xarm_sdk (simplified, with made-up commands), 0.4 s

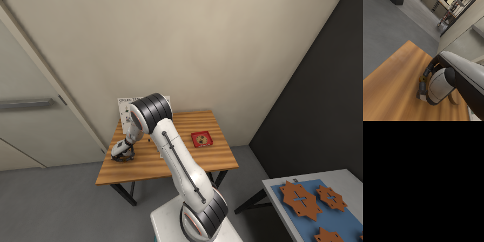R 595 251 0, 0 0 -100, 38 93 0, 8, tips 25 45 154, 25 87 156, 9 62 94, -14 58 84, -30 58 76. Camera 15 117 797, 64 -36 -68, -49 -87 0
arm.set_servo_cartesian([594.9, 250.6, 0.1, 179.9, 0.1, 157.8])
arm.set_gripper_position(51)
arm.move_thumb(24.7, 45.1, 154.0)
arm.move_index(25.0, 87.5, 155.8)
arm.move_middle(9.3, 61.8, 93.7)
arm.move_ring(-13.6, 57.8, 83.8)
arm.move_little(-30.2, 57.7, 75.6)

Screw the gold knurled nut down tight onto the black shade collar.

arm.set_servo_cartesian([595.3, 249.0, 47.7, 179.9, 0.2, 158.0])
arm.set_gripper_position(0)
arm.move_thumb(25.2, 49.8, 152.4)
arm.move_index(26.0, 81.7, 153.6)
arm.move_middle(9.3, 62.8, 90.2)
arm.move_ring(-14.7, 59.0, 80.2)
arm.move_little(-30.3, 58.7, 72.9)
